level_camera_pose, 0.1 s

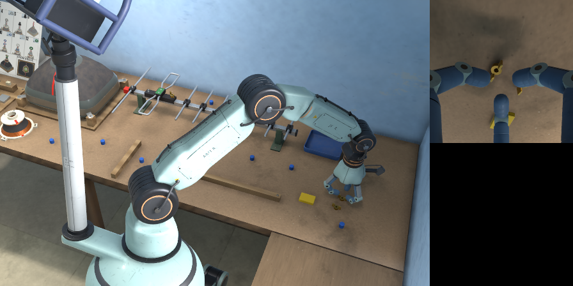R 415 1161 1022, 0 100 1, -55 1 -83, 28, tips 0 -22 132, 19 11 133, -19 11 133. Base. Camera 1915, 0 68 74, 100 0 0
R604790505500600501445501417028t500500500i500500500m500500500 B500500500

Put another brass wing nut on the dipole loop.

R604793506500600501445501417028t500499500i501500500m500500499
